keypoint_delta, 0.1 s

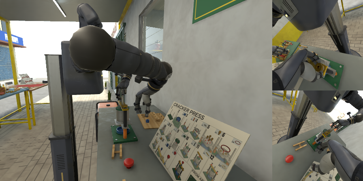R 33 214 625, 0 100 0, -56 0 83, 43, tips 14 18 124, 24 76 126, 6 76 125, -10 40 66, -21 39 60. L -108 230 987, 0 100 0, 39 0 92, 28, tips 15 -25 124, 23 -68 125, 6 -68 125, -10 -40 66, -21 -39 60. Base. Camera 466, 0 17 98, 100 -1 0

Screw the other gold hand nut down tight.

R501501499503499497498499505t500500500i500500500m501501500r500500500l501500500 L501501499500500498501501507t500501500i500503500m500499500r500500500l500500500
